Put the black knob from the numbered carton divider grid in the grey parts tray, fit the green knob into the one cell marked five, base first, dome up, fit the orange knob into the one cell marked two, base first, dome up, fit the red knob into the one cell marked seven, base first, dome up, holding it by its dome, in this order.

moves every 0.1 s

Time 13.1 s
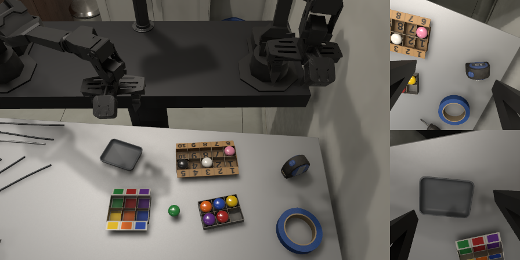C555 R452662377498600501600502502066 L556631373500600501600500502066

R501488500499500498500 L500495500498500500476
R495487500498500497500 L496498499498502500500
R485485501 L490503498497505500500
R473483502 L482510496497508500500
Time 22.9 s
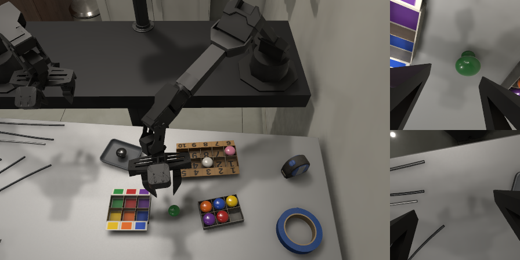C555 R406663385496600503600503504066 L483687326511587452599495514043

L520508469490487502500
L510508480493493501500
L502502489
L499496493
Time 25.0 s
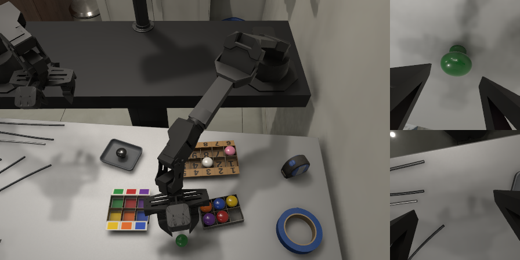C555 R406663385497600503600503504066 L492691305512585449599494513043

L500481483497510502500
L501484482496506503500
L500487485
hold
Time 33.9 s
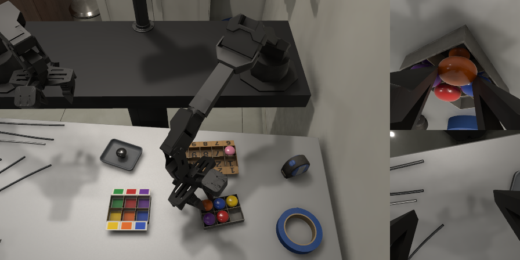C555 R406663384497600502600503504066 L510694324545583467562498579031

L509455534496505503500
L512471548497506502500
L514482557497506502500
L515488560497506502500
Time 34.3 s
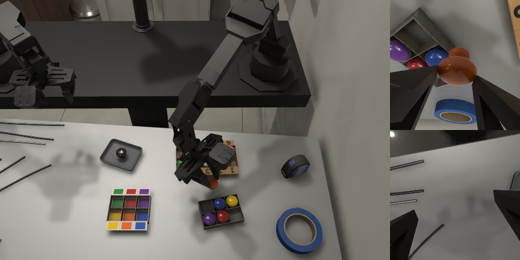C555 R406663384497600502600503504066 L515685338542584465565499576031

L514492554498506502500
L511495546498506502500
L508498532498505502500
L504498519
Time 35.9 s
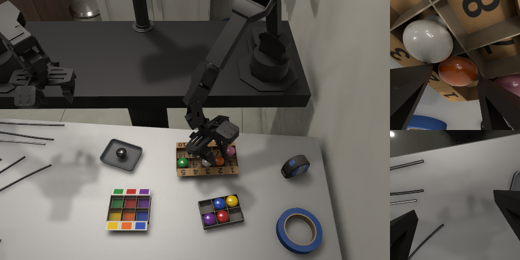C555 R406663384497600502600503504066 L519696358539584462571499571038

hold
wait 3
L498484497498500501500
L497472494497499502504
L498463485497497502500
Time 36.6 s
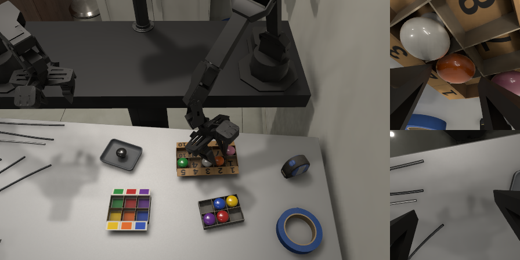C555 R406663384497600502600503504066 L520694359540584463570498571042

L498457473496496502500
L500466459497495502500
L501477449498495501500
L501488443499495501500
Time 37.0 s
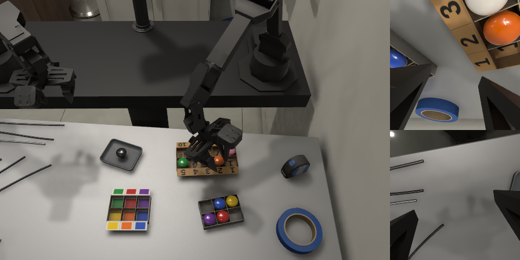C555 R406663384497600502600503504066 L519686349541583463568499573042

L502492440499495500500
L500493438499494501500
L498495438498494501500
L498498444498495501500
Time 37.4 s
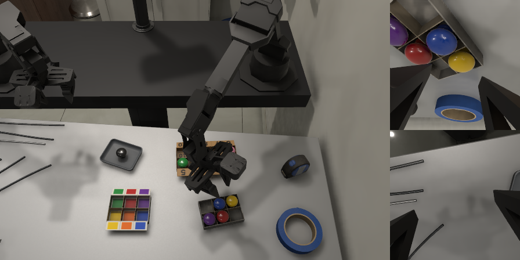C555 R406663384497600502600503504066 L520686328544583466563498577042

L499500452498495501500
L499501465
L499501476498498502500
L498498486
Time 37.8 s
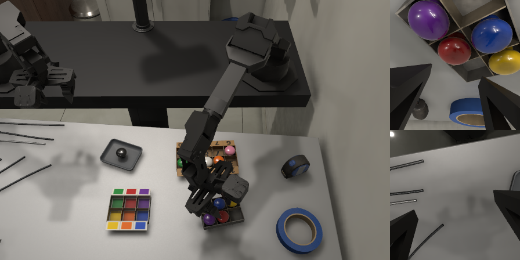C555 R406663384497600502600503504066 L521689318545583468561498579042

hold
L498493494497500501500
L498492495
hold
L498493496
L498499496
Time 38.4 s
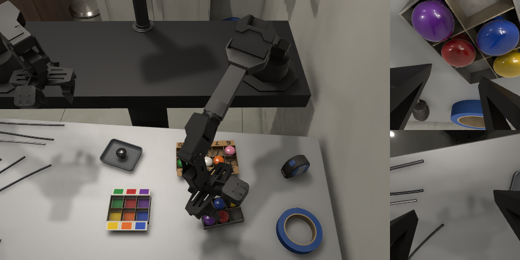C555 R406663384497600502600503504066 L521690317545583468561499580042

L499505496499500500500
L499509497
L500507497
L499502495
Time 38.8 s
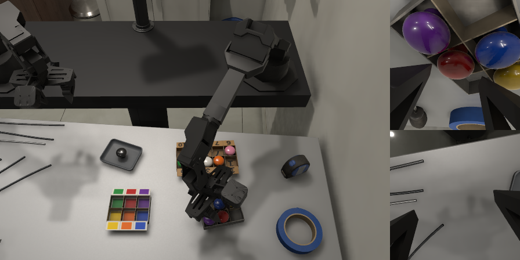C555 R406663384497600502600503504066 L521694318545583468560497580042

L499499495497501501486
hold
hold
L500495497498500501495
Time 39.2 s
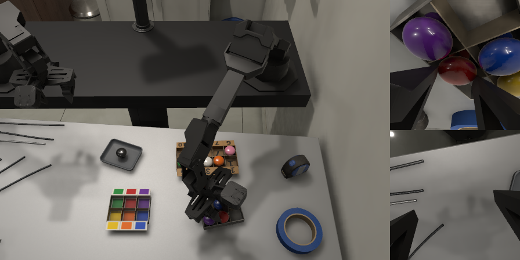C555 R406663384497600502600503504066 L520695317545583467561498579031

hold
L500495498
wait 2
L500475496497499502500
L499458496496499502500
L498448505496500502500
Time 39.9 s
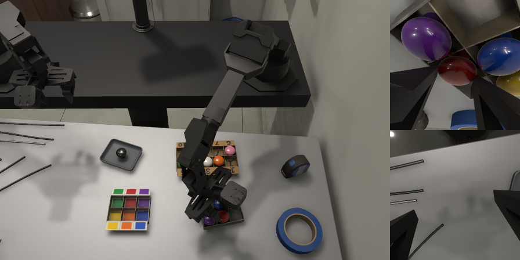C555 R406663384497600502600503504066 L520695317545583467561498579030

L495442514496502503500
L493449530495504503500
L492464543496505502500
L492476552496505503500
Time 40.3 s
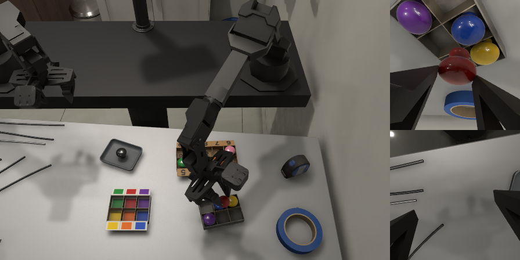C555 R406663384497600502600503504066 L520684325544583466563498578030

L494483555497505503500
L498486555497505502500
L500487555497505502500
L499488555497505502500
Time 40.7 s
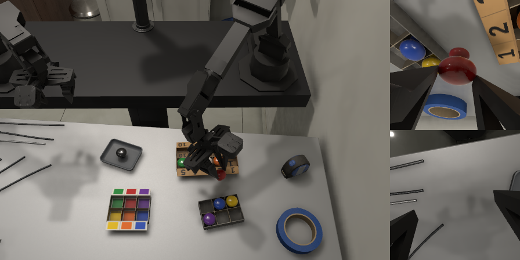C555 R406663384497600502600503504066 L519684344542583464566499575030

L498490556498505503500
L497493552
L498497544498504502500
L499500530
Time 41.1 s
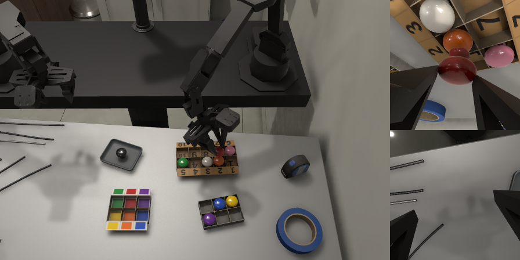C555 R406663384497600502600503504066 L519685362540584463569499573030

L500502518498503502500
L500499507
hold
hold
